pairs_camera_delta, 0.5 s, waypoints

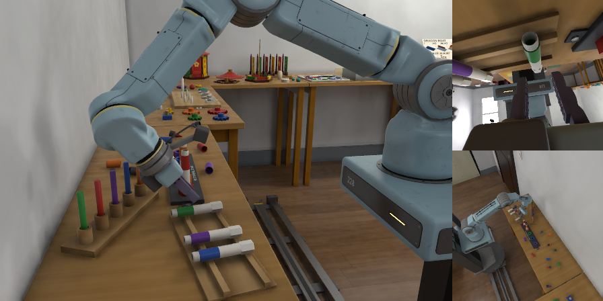R -65 82 726, 59 68 44, -33 -30 90, 31. Base. Camera 361, 0 -95 -30

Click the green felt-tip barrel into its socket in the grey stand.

position x=+14 y=+32 z=+20 rotation rx=-0.5 ry=-0.1 rz=+0.1 | base forward=+0 left=+0 turn_left=+0.0
